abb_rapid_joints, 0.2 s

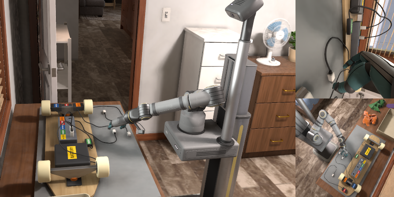R joints -92 61 -81 124 19 20 0, 467 13 54, 0 -71 -71, 100 -1 1, 29, tips 12 11 104, 13 67 105, 5 37 62. Torso joints 461. Base. Camera 768 1495 842, -27 -88 -38, -96 26 8
MoveAbsJ [-92.2,61.1,-80.9,123.9,19.5,19.7,0.2], vmax, fine, tool0;
g_MoveTo 28.7;
Set_thumb [12.3,10.7,104.1];
Set_index [12.7,67.4,105.5];
Set_middle [5.5,36.6,62.1];
Set_torso [461.0];
Set_base [0.0,0.0,0.0];

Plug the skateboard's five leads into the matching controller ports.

MoveAbsJ [-91.2,60.9,-79.8,124.4,19.6,18.6,0.0], vmax, fine, tool0;
g_MoveTo 21.9;
Set_thumb [12.3,15.7,104.1];
Set_index [12.7,62.4,105.5];
Set_middle [5.5,36.6,62.2];
Set_base [0.1,-0.1,0.0];
